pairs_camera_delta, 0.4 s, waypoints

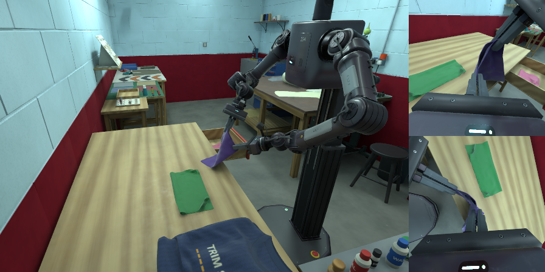R 110 -29 1121, -42 90 12, -91 -40 -13, 3. L 150 51 1080, -82 13 55, 48 -35 80, 3. Base. Camera 1463, 0 -91 -42

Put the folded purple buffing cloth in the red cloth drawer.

R: position x=+0 y=-2 z=+0 rotation rx=-6.3 ry=-2.3 rz=-4.7 grip=-3 | L: position x=-2 y=-6 z=-13 rotation rx=-4.3 ry=+9.9 rz=+0.0 grip=-3 | base forward=+0 left=+0 turn_left=+0.0
